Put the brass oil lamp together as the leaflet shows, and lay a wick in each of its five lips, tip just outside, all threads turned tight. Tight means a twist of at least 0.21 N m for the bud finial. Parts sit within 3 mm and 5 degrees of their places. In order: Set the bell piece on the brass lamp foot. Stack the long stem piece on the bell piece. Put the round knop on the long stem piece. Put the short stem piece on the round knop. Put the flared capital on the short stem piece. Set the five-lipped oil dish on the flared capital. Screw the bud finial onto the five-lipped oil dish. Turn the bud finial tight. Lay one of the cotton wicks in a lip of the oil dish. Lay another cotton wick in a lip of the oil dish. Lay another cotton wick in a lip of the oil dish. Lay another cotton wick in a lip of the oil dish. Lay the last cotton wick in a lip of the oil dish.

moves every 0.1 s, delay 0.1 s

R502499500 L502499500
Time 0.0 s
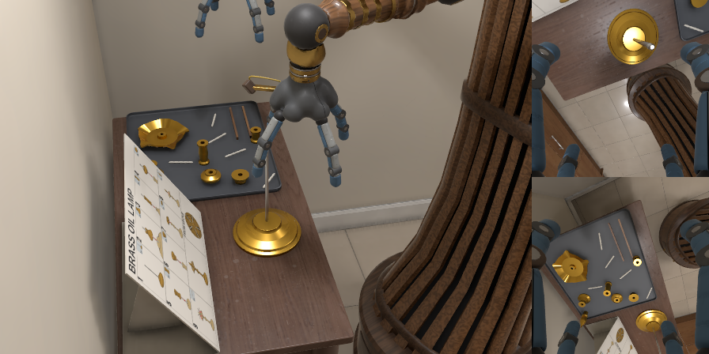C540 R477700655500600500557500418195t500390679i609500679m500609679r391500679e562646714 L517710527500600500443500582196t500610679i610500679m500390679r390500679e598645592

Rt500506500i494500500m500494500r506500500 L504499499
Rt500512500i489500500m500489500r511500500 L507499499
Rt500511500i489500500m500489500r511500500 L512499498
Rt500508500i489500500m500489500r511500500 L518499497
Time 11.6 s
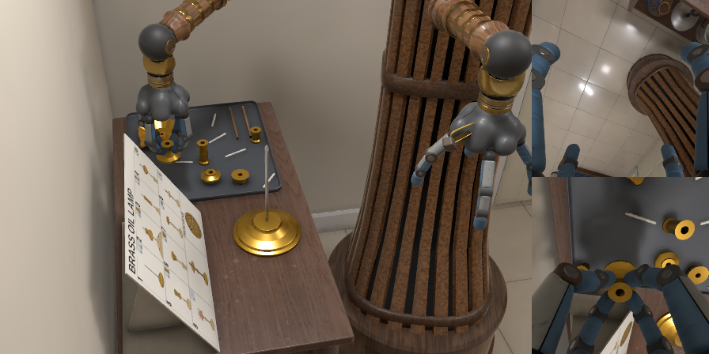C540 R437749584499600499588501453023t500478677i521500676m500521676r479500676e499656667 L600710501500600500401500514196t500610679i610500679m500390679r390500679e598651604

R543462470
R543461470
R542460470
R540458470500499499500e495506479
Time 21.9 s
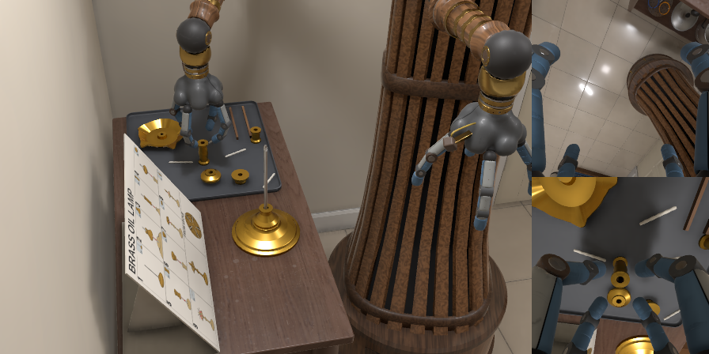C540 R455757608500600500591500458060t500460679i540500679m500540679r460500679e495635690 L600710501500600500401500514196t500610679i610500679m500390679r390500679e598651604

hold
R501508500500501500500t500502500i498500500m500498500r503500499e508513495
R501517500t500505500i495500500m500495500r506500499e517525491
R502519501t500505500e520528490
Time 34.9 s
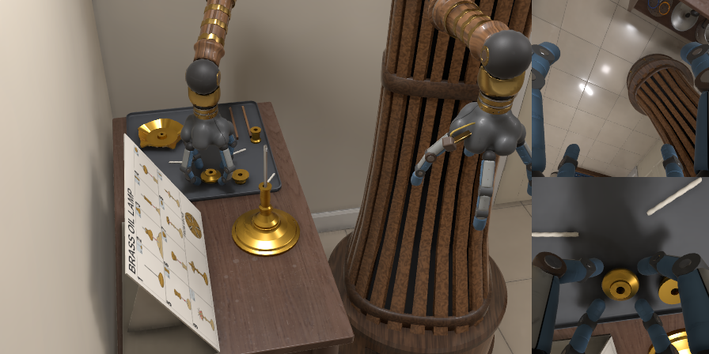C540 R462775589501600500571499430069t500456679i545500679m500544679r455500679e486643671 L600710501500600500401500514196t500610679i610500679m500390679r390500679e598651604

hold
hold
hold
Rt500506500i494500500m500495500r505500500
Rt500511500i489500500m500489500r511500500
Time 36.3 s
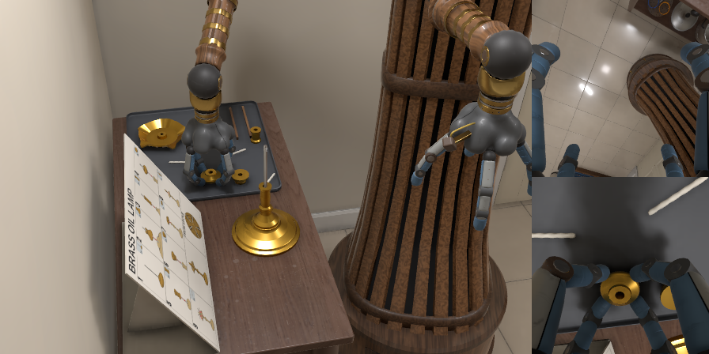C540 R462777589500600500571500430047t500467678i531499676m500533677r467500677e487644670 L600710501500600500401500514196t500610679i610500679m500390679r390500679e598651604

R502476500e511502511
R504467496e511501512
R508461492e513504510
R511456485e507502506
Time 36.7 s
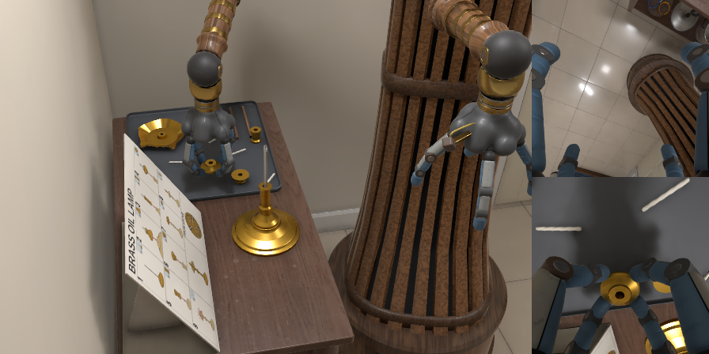C540 R463766588500600499571500430047t500467678i531499677m500533677r467500677e491645674 L600710501500600500401500514196t500610679i610500679m500390679r390500679e598651604

R515454480
R518453475e503506496
R520451473i480502490r521499490e506512492
R521450472e498507488
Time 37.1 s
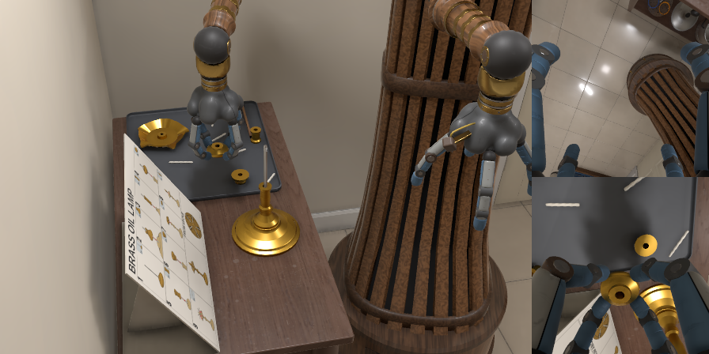C540 R469746578500600499571500430047t500467678i531499677m500533677r467500677e494646676 L600710501500600500401500514196t500610679i610500679m500390679r390500679e598651604

R521449472e489501484
R521450471
R521452470
R522454469e479499471
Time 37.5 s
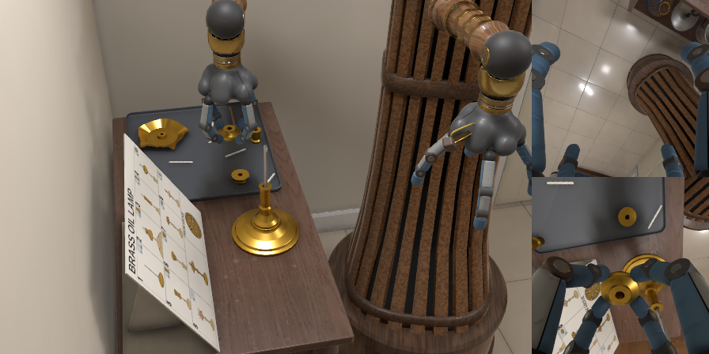C540 R477726567499600499571500430047t500467678i531500677m500533677r467500677e491648671 L600710501500600500401500514196t500610679i610500679m500390679r390500679e598651604

R524456467e476496466
R529464463e481502460
R532474462
R529487468
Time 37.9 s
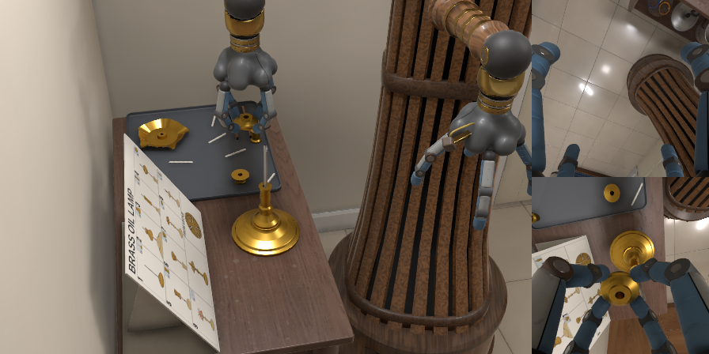C540 R489707550500600500571500430047t500467678i531500677m500533677r467500677e483648656 L599710501500600500401500514196t500610679i610500679m500390679r390500679e598651604

R523498476
R514508487
R506512496
R502508501
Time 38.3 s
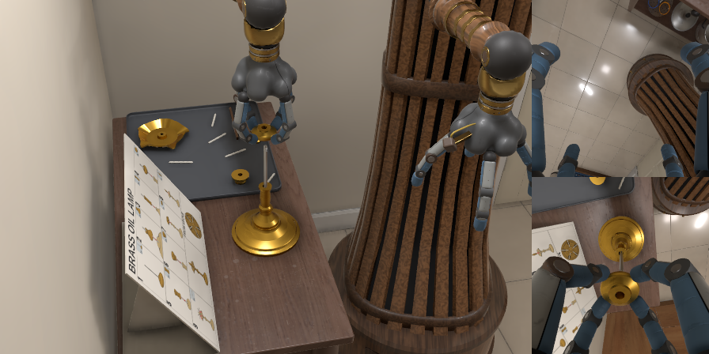C540 R497707541500600500571500430047t500467678i531500677m500533677r467500677e482652643 L600710501500600500401500514196t500610679i610500679m500390679r390500679e598651605

hold
R501499501
hold
hold
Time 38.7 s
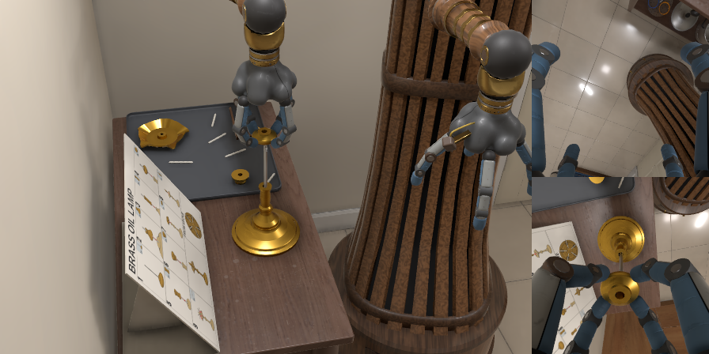C540 R497710541500600500571500430047t500467678i531500677m500533677r467500677e483653643 L600710501500600500401500514196t500610679i610500679m500390679r390500679e598651605

hold
R502503502
R503508503
R503511502
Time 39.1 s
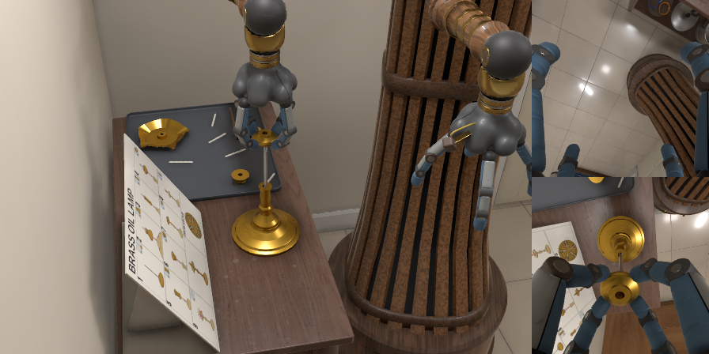C540 R498711541500600500571500430047t500467678i531500677m500533677r467500677e483653643 L600710501500600500401500514196t500610679i610500679m500390679r390500679e598651604

R502513501
R501520501
R501527501
R501531501
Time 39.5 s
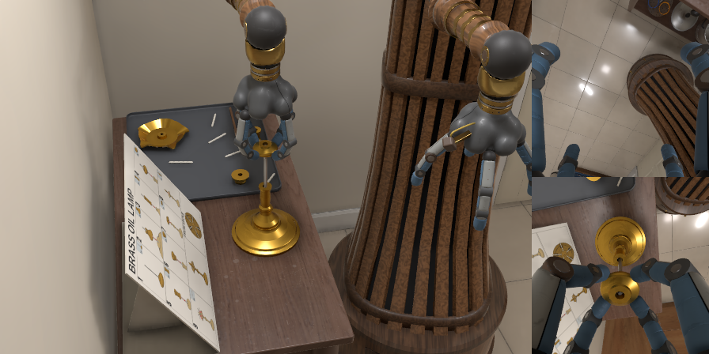C540 R498720541500600500571500430047t500467678i531500677m500533677r467500677e485654644 L600710501500600500401500514196t500610679i610500679m500390679r390500679e598651604

R502532501
R501532502
R502530502
R502524501t500516492i480501491m499476488r521498491
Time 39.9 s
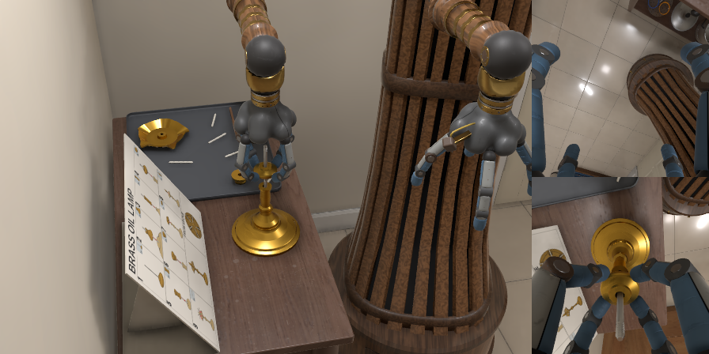C540 R498735541500600500571500430047t500467678i531500677m500533677r467500677e488657645 L600710501500600500401500514196t500610679i610500679m500390679r390500679e598651604

R501516501
R501507501
hold
hold
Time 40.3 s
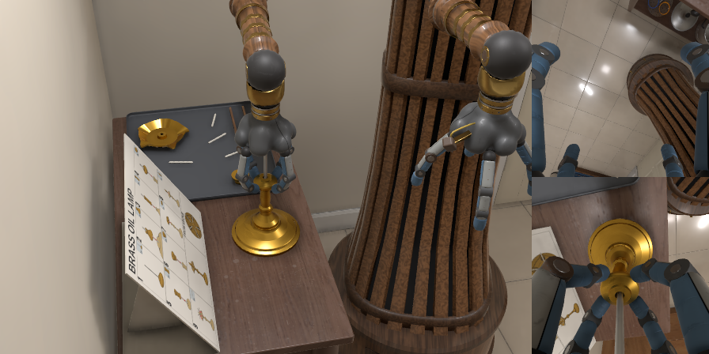C540 R498741541500600500571500430047t500467678i531500677m499533677r467499677e490659645 L600710501500600500401500514196t500610679i610500679m500390679r390500679e598651604

R501499501
R501500501t500513495i485501494m501482492r516499493
Rt500504498i495500498m500494498r506500498
Rt500499500i501500500m500501500r499500500
Rt500499500i501500500r499500500
R501498501t500499500i501500500m500502500r498500500
R501488503t500498500i502500500m500502500r498500500
R501476507e492492506
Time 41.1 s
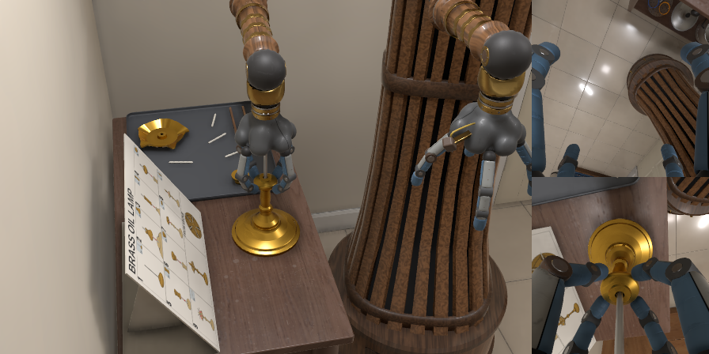C540 R498741541500600500571500430052t500464678i533500677m499536678r464499678e490659645 L600710501500600500401500514196t500610679i610500679m500390679r390500679e598651604

R500466521i502500500
R500462536t500498500i504500500m500502500r498500500
R499464549t500498501i504500501m501502501r497500501
R498471557t500498500i504500501m501503501
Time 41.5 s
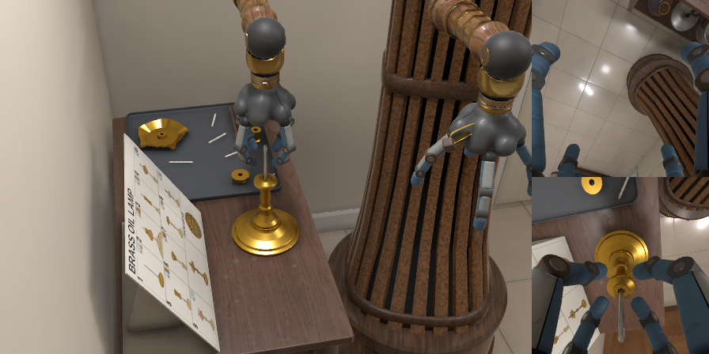C540 R497726552499600499571500430056t500462678i536500677m499538678r462499678e488653654 L600710501500600500401500514196t500610679i610500679m500390679r390500679e598651604

R497486561501501499500t500498500i503500501
R496501562501502499500t500499500i502500501e515472557
R495518558501503500500e519474551
R495532554501503500500
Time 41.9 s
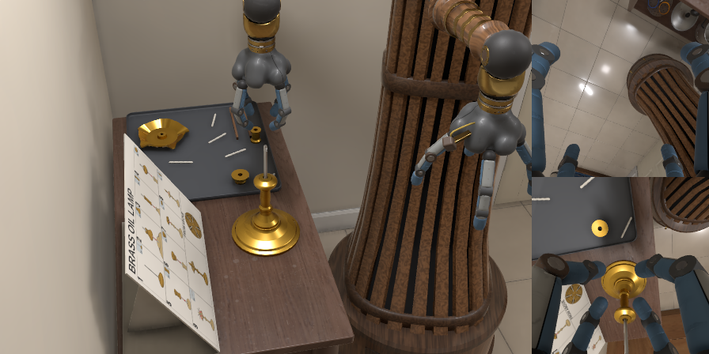C540 R495722578499600499570500428060t500460678i540500679m500540678r461499679e492642680 L600710501500600500401500514196t500610679i610500679m500390679r390500679e598651604

R495539551501505499500
R496539550500508499500
R497537551500513500500
R497536553500518501500
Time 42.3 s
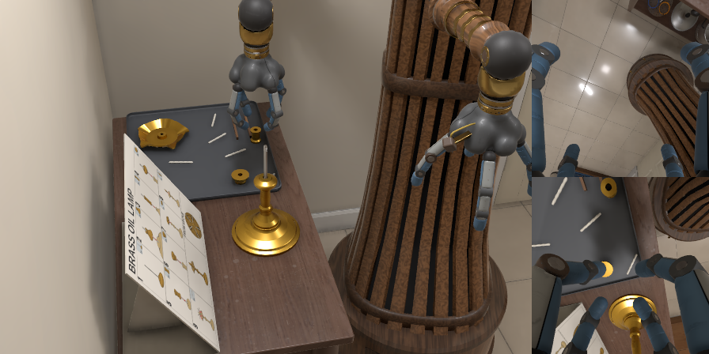C540 R492740601500600499562499422060t500460679i540500679m500540679r461499679e504635697 L600710501500600500401500514196t500610679i610500679m500390679r390500679e598651604

R498532555500525500500
R499529555500530500500
R500526549501528500500
R501523539501523500500
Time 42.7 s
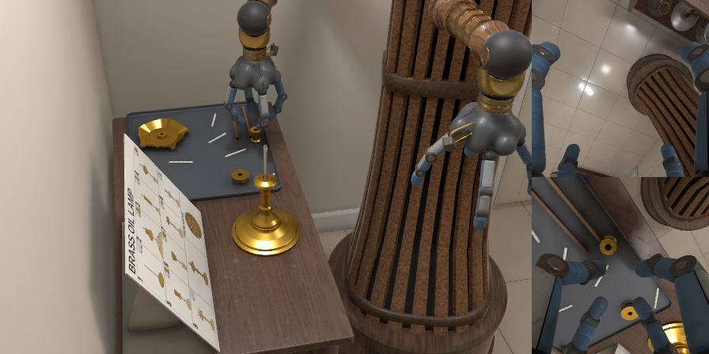C540 R491754624500600499527499404060t500460679i540500679m500540679r461499679e525635708 L600710501500600500401500514196t500610679i610500679m500390679r390500679e598651604

R500522522500514501500e530514499
R500521508500506501500e525521491
R501513502e514515492
Re503506496
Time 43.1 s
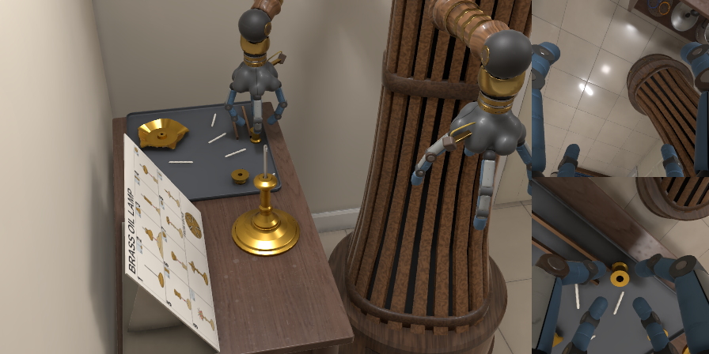C540 R490764632500600499509499400060t500460679i540500679m500540679r461499679e539641709 L600710501500600500401500514196t500610679i610500679m500390679r390500679e598651604

hold
hold
R500508500t500502500i497500500m500498500r502501500
R499517499t500504500i495500500m500496500r504501500
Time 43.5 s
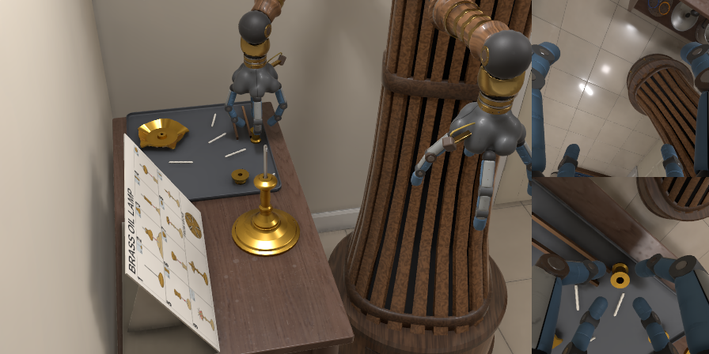C540 R490765633500600500509500400060t500460679i540500679m500540679r461499679e540642708 L600710501500600500401500514196t500610679i610500679m500390679r390500679e597651604

R500519500t500504500i495500500r504500500
R501516501t500504500i495500500m500496500r504500500
R501509500t500499500i499500500m500499500r501500500
Rt500504498i492500497m500493497r507500497
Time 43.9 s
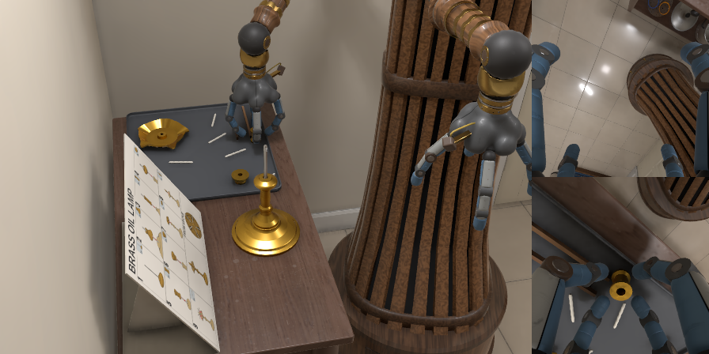C540 R490772632500600500509500400052t500465679i535500679m500536679r465500679e540645705 L600710501500600500401500514196t500610679i610500679m500390679r390500679e597651604

Rt500502500i498500500m500499500r502500500
Rt500503499i494500498m500495498r505500498
Rt500508497i487500494m500487495r513500495
Rt500500501i500500501m500500501r500500501
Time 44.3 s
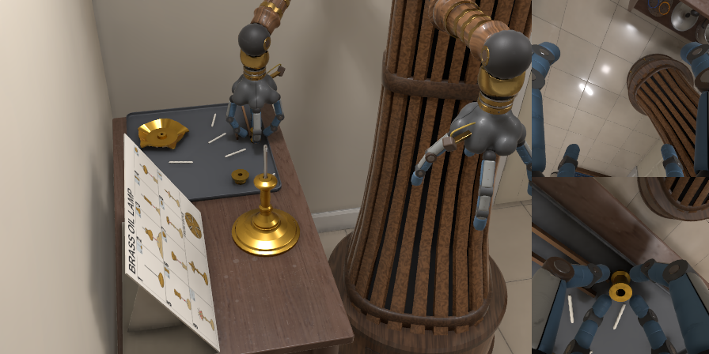C540 R490773632500600500509500400046t500467678i531500678m500532677r468500678e540646705 L600710501500600500401500514196t500610679i610500679m500390679r390500679e597651604

Rt500504502i498500503m500499503r502500503
Rt500507503i508500504m500496504r504500504
Rt500511500m500491501r509500501
Rt500502499i495500499m500497499r504500499
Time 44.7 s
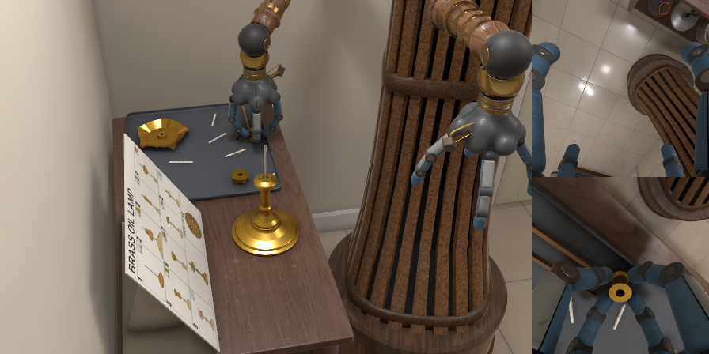C540 R490773632500600500509500400031t500475679i529500679m500526679r475500679e540646705 L600710501500600500401500514196t500610679i610500679m500390679r390500679e597651604

Rt500507496i481500494m500489494r511500494
Rt500503500i495500500m500496500r503500500
Rt500500501m500503501r498500501
Rt500502499i496500498m500496498r506500497
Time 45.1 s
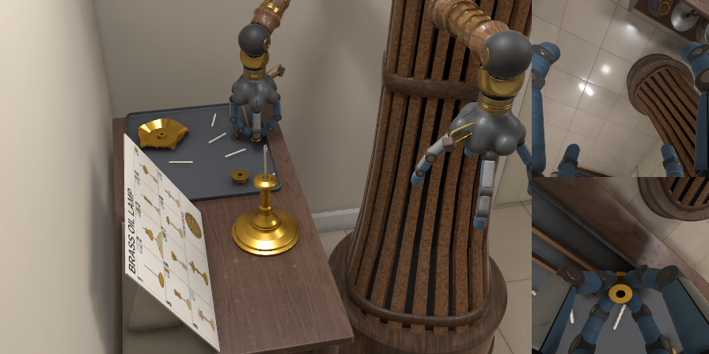C540 R490773632500600500509500400020t500480678i521500678m500520678r481500678e540646705 L600710501500600500401500514196t500610679i610500679m500390679r390500679e597651604

Rt500509494i484500491m500484490r516500490
Rt500512492i481500488m500481488r519500488
Rt500507495i488500493m500488493r512500493
hold
